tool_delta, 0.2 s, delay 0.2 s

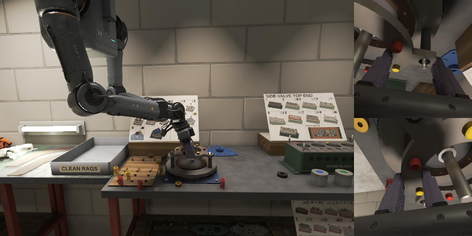R 60 313 829, 34 94 -2, 1 2 100, 32. L 64 310 975, 51 86 -2, 4 0 100, 66. Base. Camera 419, 0 18 98, 100 2 0

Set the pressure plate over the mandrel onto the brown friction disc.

R499503501500499503490 L501496501501500500490 B500500500
